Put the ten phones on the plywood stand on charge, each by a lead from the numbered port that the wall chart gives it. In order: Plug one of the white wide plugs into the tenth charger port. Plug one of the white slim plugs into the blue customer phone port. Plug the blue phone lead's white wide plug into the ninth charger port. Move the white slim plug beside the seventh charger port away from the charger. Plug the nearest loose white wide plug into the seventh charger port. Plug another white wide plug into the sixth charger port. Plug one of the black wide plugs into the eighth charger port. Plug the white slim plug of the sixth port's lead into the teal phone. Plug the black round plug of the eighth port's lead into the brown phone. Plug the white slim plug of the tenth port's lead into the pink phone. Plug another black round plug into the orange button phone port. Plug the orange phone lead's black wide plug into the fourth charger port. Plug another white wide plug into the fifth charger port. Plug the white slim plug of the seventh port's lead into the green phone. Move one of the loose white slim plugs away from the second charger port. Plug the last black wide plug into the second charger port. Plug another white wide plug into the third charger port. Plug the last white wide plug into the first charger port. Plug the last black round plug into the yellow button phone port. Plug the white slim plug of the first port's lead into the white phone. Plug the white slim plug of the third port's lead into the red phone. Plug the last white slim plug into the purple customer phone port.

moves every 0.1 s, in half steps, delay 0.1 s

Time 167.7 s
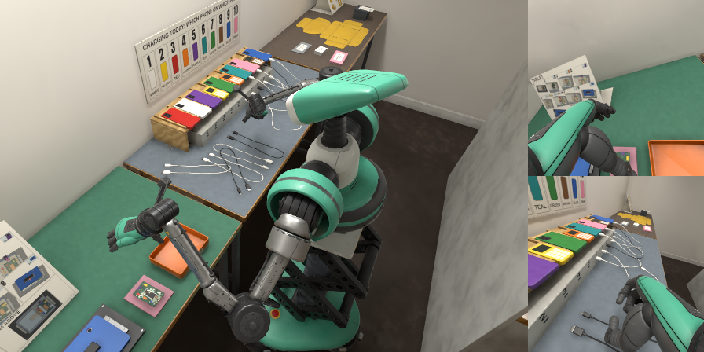C546 R493724551463590521549500587011t517528606i518566607m507544574r490541566l479539559e575675553 L423705377500598517600501497096t515512623i521394624m504394625r487393622l472396602e501711328

hold
hold
hold
hold
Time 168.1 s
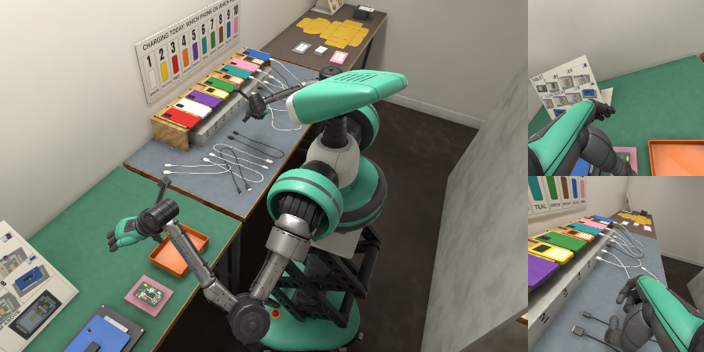C546 R493724551463590521548500587011t517528606i518566607m507544574r490541566l479539559e575675553 L423706377500598517600500498096t515512623i521394624m504394625r487393622l472396602e501711328

R491512506
R478528512
R462556520
R449582527
